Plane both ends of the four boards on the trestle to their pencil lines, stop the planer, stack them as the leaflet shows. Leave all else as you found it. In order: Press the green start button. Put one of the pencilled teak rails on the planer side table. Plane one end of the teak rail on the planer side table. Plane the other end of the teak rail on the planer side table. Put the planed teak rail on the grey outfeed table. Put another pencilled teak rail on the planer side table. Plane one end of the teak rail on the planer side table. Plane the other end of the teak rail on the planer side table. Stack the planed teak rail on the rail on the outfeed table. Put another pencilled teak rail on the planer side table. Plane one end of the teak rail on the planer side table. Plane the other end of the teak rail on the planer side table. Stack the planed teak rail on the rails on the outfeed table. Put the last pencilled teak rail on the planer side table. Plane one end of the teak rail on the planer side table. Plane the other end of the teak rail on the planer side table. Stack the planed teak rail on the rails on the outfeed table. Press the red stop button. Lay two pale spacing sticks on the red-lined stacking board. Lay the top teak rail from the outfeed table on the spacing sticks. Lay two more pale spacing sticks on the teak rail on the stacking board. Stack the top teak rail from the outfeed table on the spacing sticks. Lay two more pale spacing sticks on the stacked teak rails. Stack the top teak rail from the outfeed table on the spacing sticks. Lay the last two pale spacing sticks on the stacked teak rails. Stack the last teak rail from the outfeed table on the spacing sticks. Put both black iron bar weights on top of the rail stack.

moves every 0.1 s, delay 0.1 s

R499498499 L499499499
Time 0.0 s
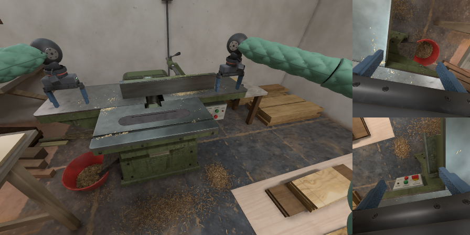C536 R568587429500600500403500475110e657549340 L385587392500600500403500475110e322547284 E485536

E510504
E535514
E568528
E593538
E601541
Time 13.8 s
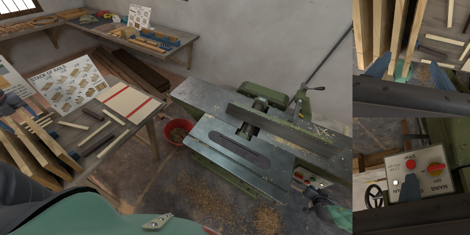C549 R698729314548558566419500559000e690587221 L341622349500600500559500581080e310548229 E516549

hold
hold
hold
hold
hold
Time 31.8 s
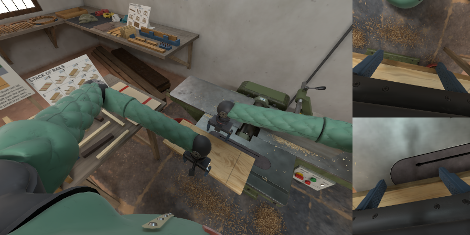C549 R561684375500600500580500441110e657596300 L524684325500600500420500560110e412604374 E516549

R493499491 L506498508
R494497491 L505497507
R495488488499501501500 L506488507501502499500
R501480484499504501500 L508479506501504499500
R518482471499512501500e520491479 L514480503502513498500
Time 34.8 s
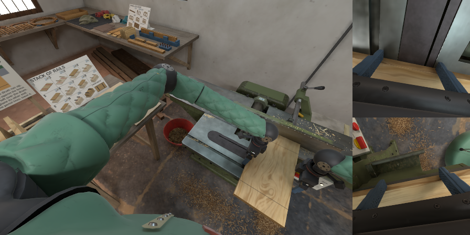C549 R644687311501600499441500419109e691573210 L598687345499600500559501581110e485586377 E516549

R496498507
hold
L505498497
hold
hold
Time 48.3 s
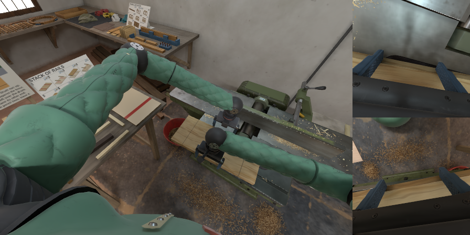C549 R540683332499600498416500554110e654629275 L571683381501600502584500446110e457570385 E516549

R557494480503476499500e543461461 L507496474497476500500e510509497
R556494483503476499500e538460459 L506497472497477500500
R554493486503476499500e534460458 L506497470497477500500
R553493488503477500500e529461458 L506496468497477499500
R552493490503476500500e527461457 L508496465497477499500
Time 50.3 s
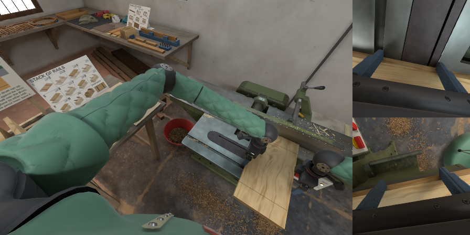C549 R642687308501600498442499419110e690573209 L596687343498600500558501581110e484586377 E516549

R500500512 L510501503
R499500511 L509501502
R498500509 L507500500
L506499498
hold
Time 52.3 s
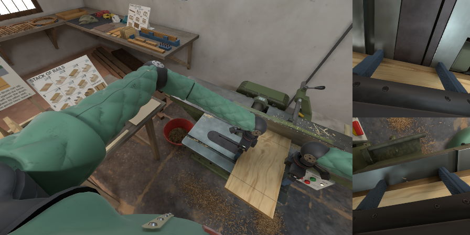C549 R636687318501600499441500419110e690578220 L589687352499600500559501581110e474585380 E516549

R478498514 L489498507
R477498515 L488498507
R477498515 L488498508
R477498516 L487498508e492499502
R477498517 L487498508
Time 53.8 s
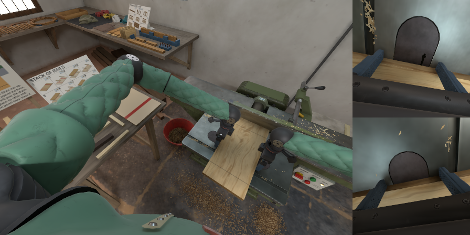C549 R611687337501600499441500419110e685591245 L564687370499600500559500581110e450580385 E516549

R477499517 L488498509
R477499517 L488498509
R477499517e491507524 L488498509
R477499516 L488498508
R477499517 L488498509
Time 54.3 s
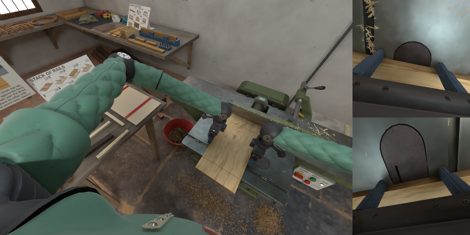C549 R603687343501600499441500419110e682594254 L556687377499600500559501581110e442579386 E516549

R477499517 L488498509
R477499517 L488498509e493499500
R477498517 L488498509e493498500
R477498517 L488498509
R477498517 L488498509
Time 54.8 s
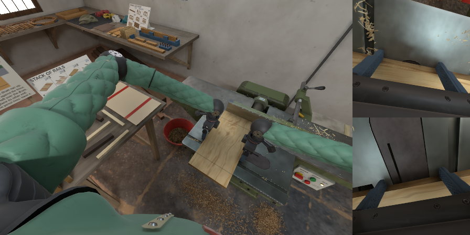C549 R595687349501600499441500419110e678598263 L548687383499600500559501581110e434577386 E516549

R477498517 L488498509
R477498517 L488498509
R477498517 L488498509
R478498517 L488498509
R478498516 L489498508e495498500
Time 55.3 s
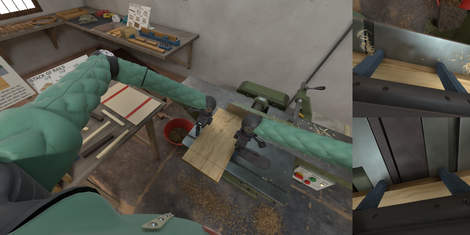C549 R586687355501600499441500419110e673601271 L539687389499600500559501581110e426576385 E516549

R478498516 L489498509e495498500
R479498516 L490498508
R481498514 L492498506
R485498511 L496498503
R490498508 L500498500
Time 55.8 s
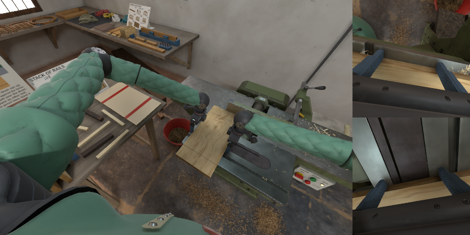C549 R579687361501600499441500419110e669604278 L532687394499600500559501581110e420574385 E516549

hold
R494498505
hold
hold
R491498505e494500509 L505497495
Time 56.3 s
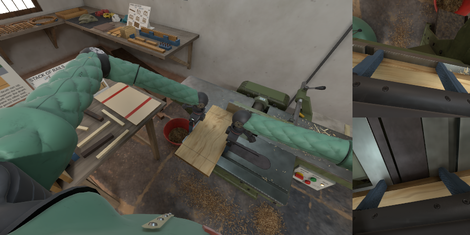C549 R578687361501600499441500419109e668604279 L531687395499600500559501581110e419574384 E516549

R486495507 L502494495
R471482515 L488482503
R455470523 L473469512
R443472532 L461473520e466486494
R439484536 L457486525e468494492
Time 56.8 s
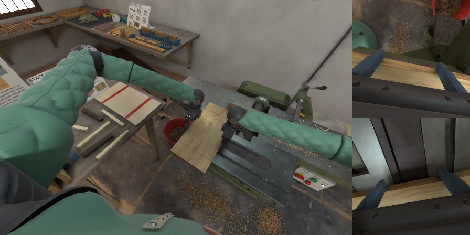C549 R569683365502600499441500419110e662604285 L522682399498600501559501581110e410570382 E516549

R439491540 L457494528e473498492
R441493541 L459495529
R441494542e447507547 L459496530
R444493542e446504544 L462495530
R448492547e445502541 L466494535
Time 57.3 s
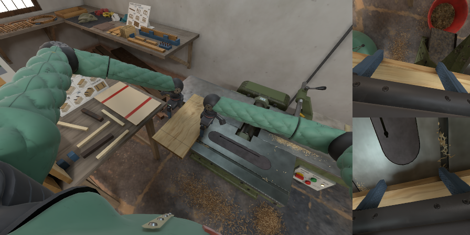C549 R543681384502600498441500419110e642608309 L496680417499600501559500581110e392566376 E516549

R455492551e445501538 L474495540
R467492558e447498535 L485495547
R479493562e450495531 L497496551
R492493565e453493527 L511495554
R502493564e455492525 L520495554
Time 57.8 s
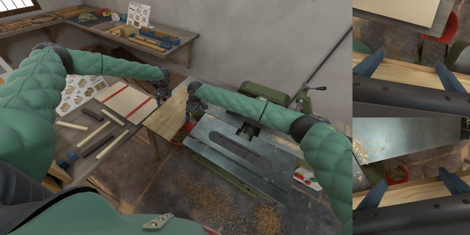C549 R528681411502600498441499419109e619607326 L480680444499600500558500581110e391566375 E516549

R508492563e454491524 L527494553
R510492561e450491523 L529494551
R509492558e445490523 L529494548
R507493554e438490522 L527495544
R503499541e439495518 L523502531
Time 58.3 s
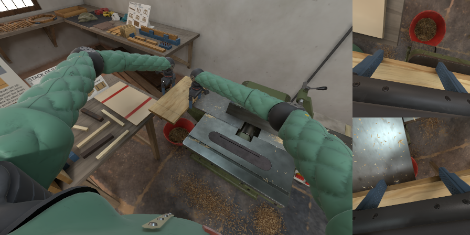C549 R535682442502600498442499419110e599601336 L487681475498600500558501581110e416573381 E516549

R498509523e447502512 L518512514
R494509509e458505507 L514512500
R492502504 L512504494
hold
hold
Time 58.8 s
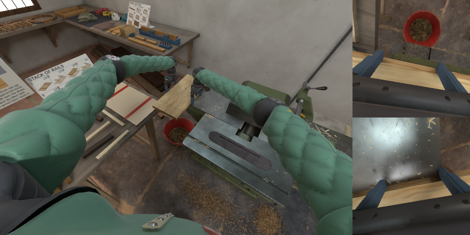C549 R538687454502600499442500419110e587601339 L491686487498600500558501581110e434581382 E516549

hold
hold
hold
hold
hold
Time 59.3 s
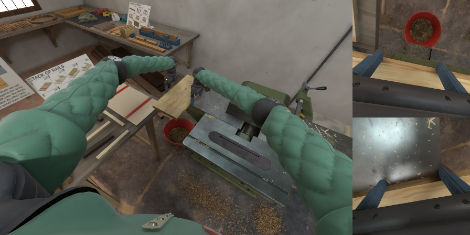C549 R538687454501600498442499419110e586601340 L491687487498600499558502582110e435582382 E516549

hold
hold
hold
hold
hold
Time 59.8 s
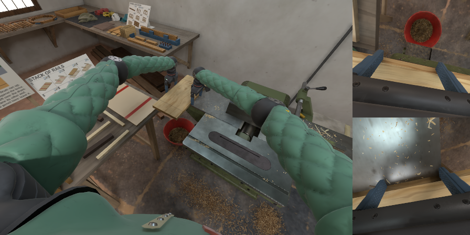C549 R538687454501600498442499419110e586601340 L491687487498600499558502582110e436582383 E516549

hold
hold
R500496496 L503497499
R507494491 L495495504
R510483492 L493484504
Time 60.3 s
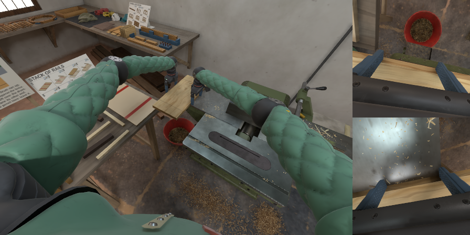C549 R539687454501600498442499419110e588601340 L491687487498600499558502581110e436582382 E516549

R506472493501500501500 L495472499501500499470
R510464481501496500500 L488461489501500499500
R520466465500492499500e541490490 L476458478500500498500e461478500
R530477453500489498500 L463466468500500497500e446481494
R534491445500487498500 L457480461499500497500e444488487
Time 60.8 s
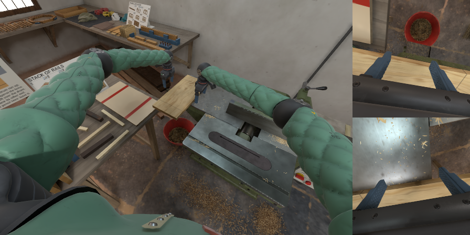C549 R545674444501600501446501416110e608597334 L484673484501600500559499581080e418572382 E516549

R538500440500486498500 L452488457499500497500
R537500441499487498500 L453489458499500497500
R537501442499487498500 L452490458498500497500e449496477
R538500442499486498500 L451490457498500497500e450494474
R539499441499485498500 L451489456499500497500e450496471
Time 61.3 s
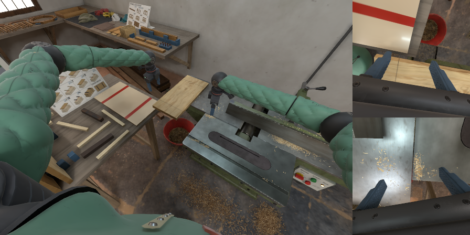C549 R561672418505600503466504406110e640597316 L462666466506600500559497581080e380563371 E516549

R539499441499485498500e542495461 L451489456499500498500e453498469
R540498442499485499500e540492458 L452488457498500498500e457498467
R540496443499485500500e538489456 L453486457499499498500e460496464
R541499442498485500500 L452488455499499498500e460497463
R541496443498485501500 L453487455499500498500e461497459
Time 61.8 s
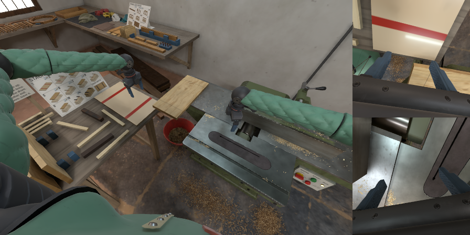C549 R584671385507600504496505400110e666591291 L433660441511599499558494581080e350559350 E516549

R542496444498485501500 L453486455e464498458
R543495445498484501500 L454486455e467498457
R541496445497484502500 L456486455e470497457
R542494446497484502500 L456485454
R543494446498484502500 L456484454
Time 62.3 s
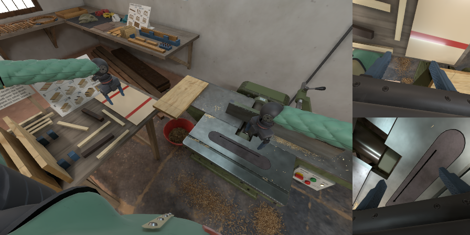C549 R606669356504600503525502403110e684583261 L408653418513599499558494581080e327556323 E516549

R542494447498485502500 L455484453499500501500
R532495457498488502500 L457483453
R523497470498491501500 L457483453499500502500
R512499486 L457482454500500502500
L459483454500501502500e487502441
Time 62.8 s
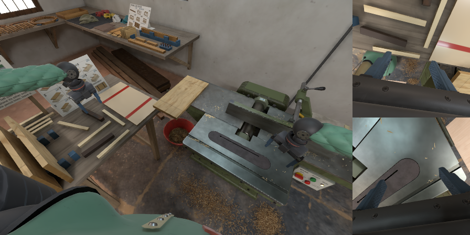C549 R624666332500600501548500412110e692574233 L384644394511599499558495581080e313556291 E516549

L459482453500501503500e490505440
L461481453500500503500e493504440
L460480451500500503500e496500439
R501498498 L460480451500500503500e500502441
L459480451499500503500e502501440
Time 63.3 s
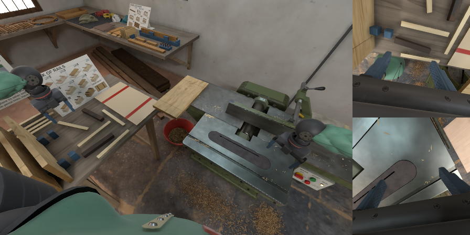C549 R625666332500600500548500413110e693574232 L362635369507600500559496581080e307557255 E516549

Re500499504 L460480452500500503500e506499443
L460481453500500503500e509499445
L461481455500500503500e511497449
L468486463e510497460
L479489474500500502500e507496472
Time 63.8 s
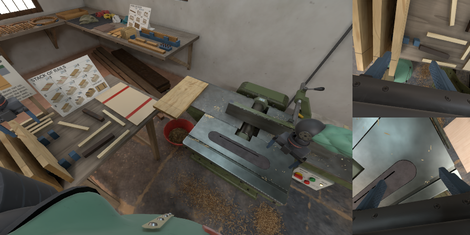C549 R625667332500600500548500412110e693574233 L339625344502600500559499581080e311558222 E516549

L490493487e503497488
Re500499502 L498497495e501499500
hold
hold
hold
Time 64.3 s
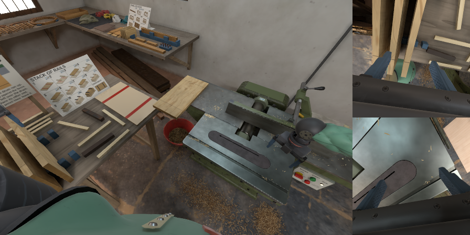C549 R625666333500600500548500412110e693573233 L333622338500600500559500581080e313556213 E516549

hold
R501499497
R502499497 L502498498
hold
L502498499
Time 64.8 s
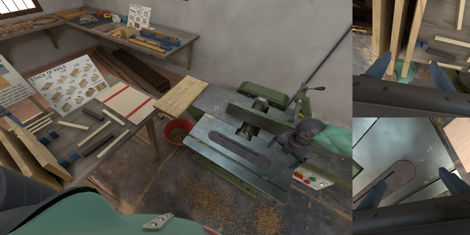C549 R625666332500600500548500412110e693573233 L333622337500600500559500581080e314556213 E516549

hold
hold
hold
hold
hold
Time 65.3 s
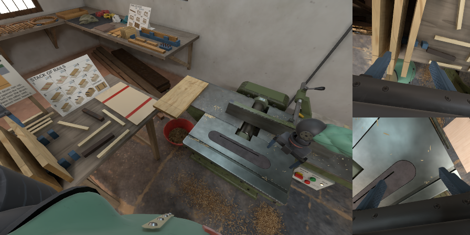C549 R626666332500600500548500412110e693573233 L334622337500600500559500581080e314556213 E516549

hold
hold
hold
L493508504500500500466
L485520510
